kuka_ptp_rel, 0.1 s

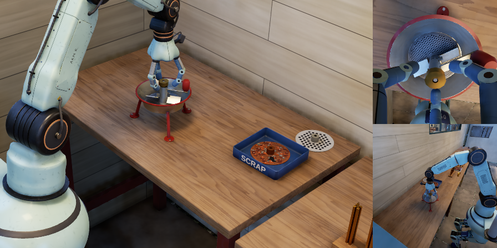R joints -12 17 99 -3 55 123, 460 97 149, 0 -1 -100, -33 -94 1, 53, tips 0 -36 146, 30 15 146, -29 18 147. Torso joints 226. Base. Camera -658 -1165 1102, 58 60 -55, 73 -68 2

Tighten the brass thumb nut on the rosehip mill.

GRIP(59.8)
SET_thumb({thumb_x 0.0, thumb_y 0.9, thumb_z 0.3})
SET_middle({middle_x 1.0, middle_y -0.5, middle_z 0.2})
